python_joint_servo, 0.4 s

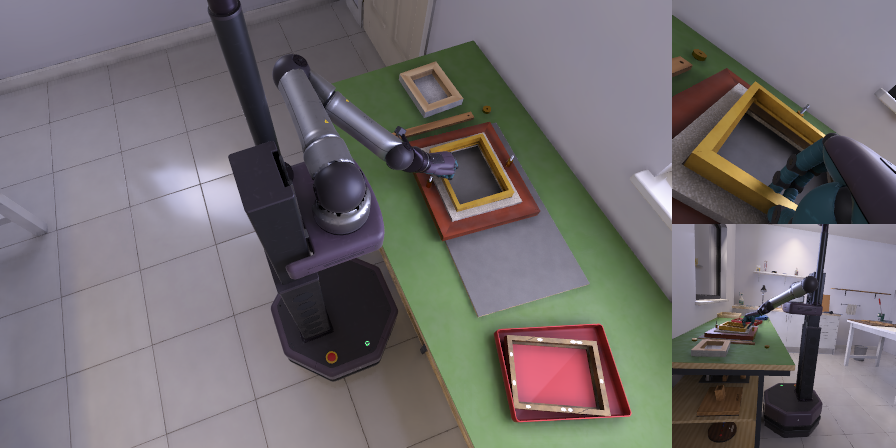R joints -90 88 -56 134 -7 -38 98, 432 111 889, 25 -2 -97, 96 -12 25, 5, tips 15 38 123, 25 57 126, 7 58 125, -10 43 56, -22 42 51. Torso joints 782. Base. Camera -83 -459 1989, 12 43 -90, 94 -35 -4
arm.servo_j([-1.566, 1.528, -0.977, 2.339, -0.126, -0.663, 1.714])
arm.gripper.move(0.005)
arm.move_thumb(0.015, 0.038, 0.123)
arm.move_index(0.025, 0.057, 0.126)
arm.move_middle(0.007, 0.058, 0.125)
arm.move_ring(-0.010, 0.043, 0.056)
arm.move_little(-0.022, 0.042, 0.051)
torso.move(0.782)
base.move(0.000, 0.000, 0.000)

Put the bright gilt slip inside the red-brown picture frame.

arm.servo_j([-1.516, 1.462, -0.980, 2.302, -0.236, -0.608, 1.699])
arm.gripper.move(0.000)
arm.move_thumb(0.026, 0.090, 0.083)
arm.move_index(0.015, 0.023, 0.105)
arm.move_middle(0.004, 0.029, 0.105)
arm.move_ring(-0.010, 0.043, 0.055)
arm.move_little(-0.021, 0.041, 0.052)
